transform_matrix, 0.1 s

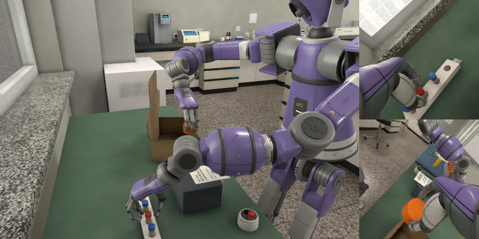R 377 -199 1057, 0 0 -100, 15 99 0, 50, tips 15 15 124, 21 81 125, 4 79 125, -12 74 122. L 643 53 947, 0 0 -100, -88 48 0, 27, tips 15 -27 124, 21 -67 125, 4 -70 125, -12 -70 122. Base. Camera 808 583 1455, -41 -83 -39, -90 45 -1
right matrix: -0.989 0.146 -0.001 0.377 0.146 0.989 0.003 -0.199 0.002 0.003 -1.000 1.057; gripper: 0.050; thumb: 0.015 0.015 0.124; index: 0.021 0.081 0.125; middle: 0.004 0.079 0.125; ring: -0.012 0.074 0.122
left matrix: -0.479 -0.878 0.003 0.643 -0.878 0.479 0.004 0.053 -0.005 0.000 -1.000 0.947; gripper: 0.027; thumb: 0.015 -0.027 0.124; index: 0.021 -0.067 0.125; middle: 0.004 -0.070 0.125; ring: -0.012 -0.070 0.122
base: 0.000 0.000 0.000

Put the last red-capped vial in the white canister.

right matrix: -0.989 0.146 -0.002 0.377 0.146 0.989 0.003 -0.199 0.002 0.003 -1.000 1.057; gripper: 0.036; thumb: 0.016 0.027 0.123; index: 0.021 0.073 0.125; middle: 0.004 0.074 0.125
left matrix: -0.479 -0.878 0.003 0.643 -0.878 0.479 0.005 0.053 -0.005 0.000 -1.000 0.947; middle: 0.004 -0.068 0.125; ring: -0.012 -0.067 0.122
